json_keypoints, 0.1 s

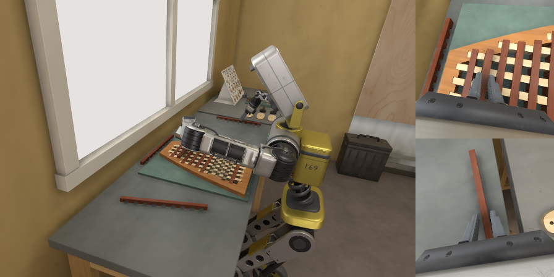R 345 -727 31, 50 3 -87, 6 -100 0, 25. L 510 -112 50, 21 -50 -84, -97 -1 -23, 15. Base. Camera 73 1024 670, 25 -87 -42, -95 -31 8
{"right": {"points": [285.9, -731.3, 135.4, 344.0, -704.9, 31.3, 346.8, -749.8, 31.2]}, "left": {"points": [485.3, -52.1, 151.1, 493.3, -112.2, 46.1, 527.6, -111.7, 54.4]}, "base": [0.0, 0.0, 0.000]}

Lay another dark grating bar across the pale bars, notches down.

{"right": {"points": [285.9, -731.0, 130.4, 344.0, -704.9, 26.2, 346.8, -749.8, 26.2]}, "left": {"points": [498.0, -52.9, 149.7, 500.6, -113.0, 45.3, 520.7, -112.7, 47.6]}}
